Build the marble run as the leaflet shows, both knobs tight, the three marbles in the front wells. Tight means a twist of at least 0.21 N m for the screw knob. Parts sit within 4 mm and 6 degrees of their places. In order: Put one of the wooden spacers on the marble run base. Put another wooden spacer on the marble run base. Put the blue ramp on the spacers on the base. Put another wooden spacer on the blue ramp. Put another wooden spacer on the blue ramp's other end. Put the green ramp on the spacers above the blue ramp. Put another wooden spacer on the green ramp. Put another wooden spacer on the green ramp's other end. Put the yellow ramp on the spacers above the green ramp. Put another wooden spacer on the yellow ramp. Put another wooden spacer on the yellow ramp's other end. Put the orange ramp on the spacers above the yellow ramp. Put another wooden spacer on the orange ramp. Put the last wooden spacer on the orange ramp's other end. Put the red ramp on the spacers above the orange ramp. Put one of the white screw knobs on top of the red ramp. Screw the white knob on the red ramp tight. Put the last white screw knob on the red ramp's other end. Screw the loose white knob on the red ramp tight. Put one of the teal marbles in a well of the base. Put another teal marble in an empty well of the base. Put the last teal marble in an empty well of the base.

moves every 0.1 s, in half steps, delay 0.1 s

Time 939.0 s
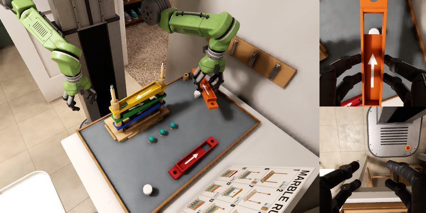C549 R428660391495600507579500561044t518470646i518530647m482530646r482470647e378571435 L554636397500600500599500514031t518523646i518476646m482476646r482523646e502587452

L446458456500538500500
L448458456500538500500
L447460458499538502500
L447460458501538502500
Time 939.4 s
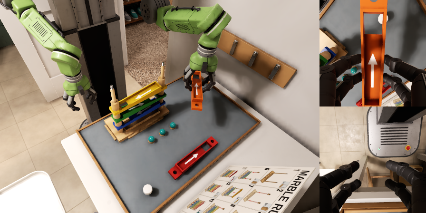C549 R428660391495600507579500561044t518470646i518530647m482530646r482470647e378571435 L543627388501600500599499485031t518523646i518476646m482476646r482523646e502585450

L447458458501538502500
Re500502500 L448458456499538502500e498466479
Re500504500 L447458458499538502500e496460478
Re500504500 L447458458499536502500e496458478
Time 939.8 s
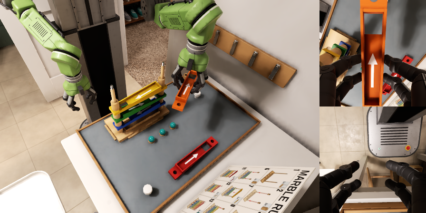C549 R428660390495600507579500561044t518470646i518530647m482530646r482470647e378571435 L531618378500600500590500457031t518523646i518476646m482476646r482523646e502579445

Re500504500 L447458458499536502500e494460476
L445458460500538500500
L442456461498538499500
L438454470498534501500
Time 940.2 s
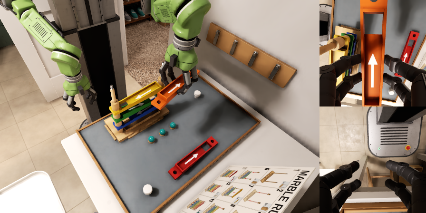C549 R428660390495600507579500561044t518470646i518530647m482530646r482470647e378571435 L519609369500600501575500434031t518523646i518476646m482476646r482523646e500571439

L428452498499522502500
L417452529499510502500
L415456545500504500500
L419464544
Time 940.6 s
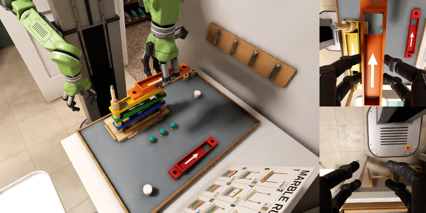C549 R428660390495600507579500561044t518470646i518530647m482530646r482470647e378571435 L504599368500600500562500421031t518523646i518476646m482476646r482523646e497564439

L435486525
L453506505
L476510495
hold
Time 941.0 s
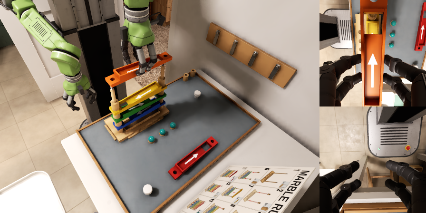C549 R428660391495600507579500561044t518470646i518530647m482530646r482470647e378571435 L489595373501600500561499421031t518523646i518476646m482476646r482523646e494560445

hold
hold
L501498504499500502500
hold
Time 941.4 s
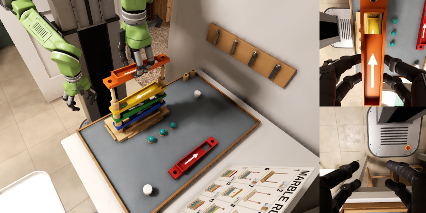C549 R428660390495600507579500561044t518470646i518530647m482530646r482470647e378571435 L488596373500600500561500421031t518523646i518476646m482476646r482523646e494560444

L501502502
L504504501
L504506501
L502508501
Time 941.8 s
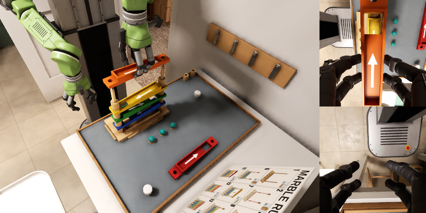C549 R428660391495600507579500561044t518470646i518530647m482530646r482470647e378571435 L488596373500600500561500421031t518523646i518476646m482476646r482523646e494560445

L499510502
L499512502
L502510501
L502508501
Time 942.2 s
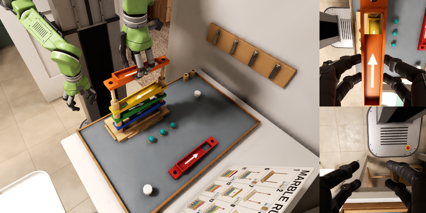C549 R428660390495600507579500561044t518470646i518530647m482530646r482470647e378571435 L488598373500600500561500421031t518523646i518476646m482476646r482523646e494562445

hold
hold
hold
L500516500e501504504
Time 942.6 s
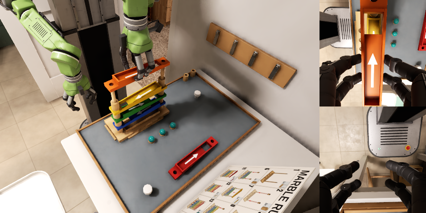C549 R428660390495600507579500561044t518470646i518530647m482530646r482470647e378571435 L489600373500600500561500421031t518523646i518476646m482476646r482523646e494563445

L500536500e500510508
L499554502e501518511
Re499502502 L501560502e501526511
L502554501
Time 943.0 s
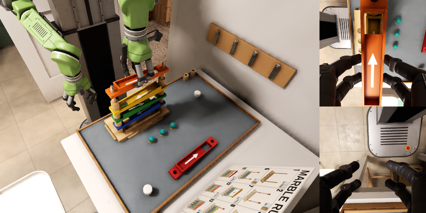C549 R428660391495600507579500561044t518470646i518530647m482530646r482470647e378572436 L489608373500600501561501421031t518523646i518476646m482476646r482523646e494565446

L500540500t500484495i500523492m500523492r500478492
L499522502t500495498i500508498m500508498r500492498
Lt500501500i500499500m500499500r500501500
Lt500501500i500499500m500499500r500501500
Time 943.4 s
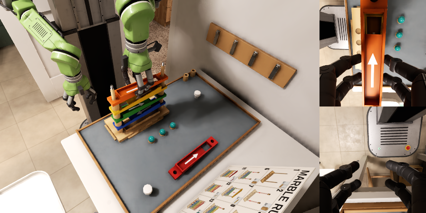C549 R428660390495600507579500561044t518470646i518530647m482530646r482470647e378572436 L489616373500600500561500421032t518524646i518476646m482476646r482524646e494570448

Lt500501500i500499500m500499500r500501500
Lt500502500i500498500m500498500r500502500
Lt500505500i500495500m500495500r500505500
Lt500505500r500505500
Li500497500
hold
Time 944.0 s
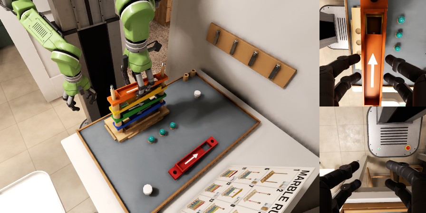C549 R428660390495600507579500561044t518470646i518530647m482530646r482470647e378572436 L489616373500600500561500421043t518529647i518470646m482471646r482529646e494570448

hold
hold
L501478504499496502500
L499458510497488503500t500497500i500503500m500503500r500498500
L497460524494468507500t500496499i500505499m500505499r500495499
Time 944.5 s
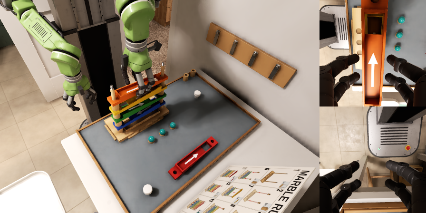C549 R428660390495600507579500561044t518470646i518530647m482530646r482470647e378572436 L489614373499600500562501422045t518531647i518469646m482469646r482531646e494569448

L495474540491450510500t500489497i500516496m500516496r500484496
L493486548487442511500t500499500i500502500m500502500r500499500
L494494550485440508500t500502501i500497501m500497501
Re500498500 L496500551485438508500e505512585
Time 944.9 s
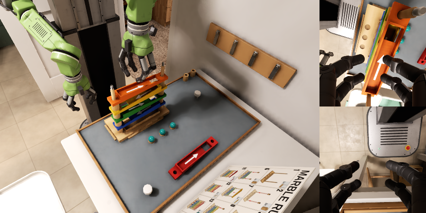C549 R428660390495600507579500561044t518470646i518530647m482530646r482470647e378572436 L487608380494599491584500446028t518523645i518479644m482479644r482521644e495566460

L502504551484438506500i500496501r500503501
L512512555484440504500
L522522562485440502500
L541534570485442500500
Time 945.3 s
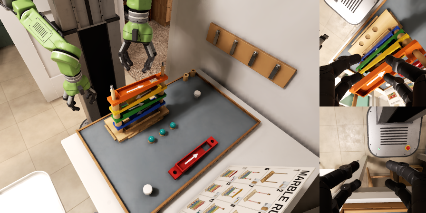C549 R428660391495600507579500561044t518470646i518530647m482530646r482470647e378572436 L488608391497597477599500489039t518528646i518473646m482473646r482528646e497568479

L557544572484446498500
L561548571485448496500
L561548571487450494500
L563550572490448493500
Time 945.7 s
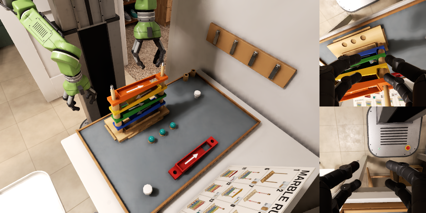C549 R428660391495600507579500561044t518470646i518530647m482530646r482470647e378572436 L499617406510594467595501531039t518528646i518472647m482472646r482528646e498567503

L564550568488446492500
L565550564486442490500
L566550562489440487500
L567548556490438485500
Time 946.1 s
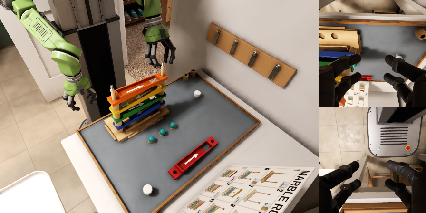C549 R428660391495600507579500561044t518470646i518530647m482530646r482470647e378572436 L513627421529589466575501566039t518528646i518472647m482472646r482528646e494563519

L566546552492438485500
L566544547492438483500
L566544546495438482500
L562544538499444483500
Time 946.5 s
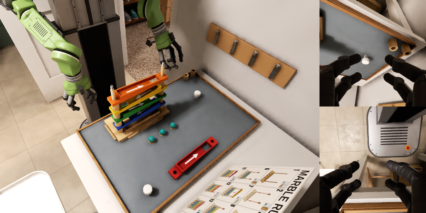C549 R428660391495600507579500561044t518470646i518530647m482530646r482470647e378572436 L528637434551583478538501593039t518528646i518472647m482472646r482528646e492563520

L556544530500454485500
L547542517500472492500
L535538508501486496500
L518524501
